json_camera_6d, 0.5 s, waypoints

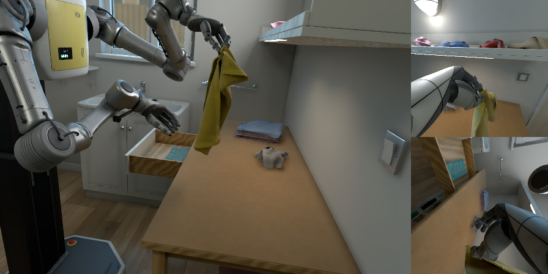R -134 -23 1066, 69 72 7, 22 -30 93, 43, tips 14 21 134, 25 80 135, 7 80 135, -12 81 131. L 43 -282 909, 27 95 -18, -92 20 -34, 0, tips 19 -54 132, 26 -71 135, 6 -68 135, -12 -66 131. Base. Camera 1363, 8 -94 -33
{"right": {"position": [-0.134, -0.023, 1.066], "rotation": [-0.687, 0.626, 0.369, 0.220, -0.305, 0.927], "gripper": 0.043, "thumb": [0.014, 0.021, 0.134], "index": [0.025, 0.080, 0.135], "middle": [0.007, 0.080, 0.135], "ring": [-0.012, 0.081, 0.131]}, "left": {"position": [0.043, -0.282, 0.909], "rotation": [0.285, -0.259, -0.923, -0.920, 0.195, -0.339], "gripper": 0.000, "thumb": [0.019, -0.054, 0.132], "index": [0.026, -0.071, 0.135], "middle": [0.006, -0.068, 0.135], "ring": [-0.012, -0.066, 0.131]}, "base": [0.000, 0.000, 0.000]}

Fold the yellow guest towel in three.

{"right": {"position": [-0.134, -0.023, 1.065], "rotation": [-0.687, 0.626, 0.369, 0.220, -0.305, 0.927], "gripper": 0.043, "thumb": [0.014, 0.021, 0.133], "index": [0.025, 0.080, 0.135], "middle": [0.007, 0.080, 0.135], "ring": [-0.012, 0.081, 0.131]}, "left": {"position": [0.043, -0.282, 0.909], "rotation": [0.285, -0.259, -0.923, -0.920, 0.195, -0.340], "gripper": 0.000, "thumb": [0.022, -0.079, 0.118], "index": [0.023, -0.055, 0.130], "middle": [0.006, -0.059, 0.132], "ring": [-0.012, -0.066, 0.131]}, "base": [0.000, 0.000, 0.000]}
